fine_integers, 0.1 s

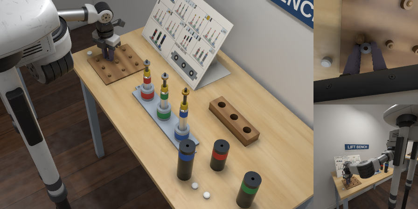R 559 324 20, 0 0 -100, 41 -91 0, 21. Base. Camera 67 -784 1074, 37 55 -75, 83 -55 0
55864,32441,2001,30723,6514,1,2139,0,0,0

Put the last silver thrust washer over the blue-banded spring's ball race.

55836,32403,3501,30693,6512,-9,39,-18,20,1
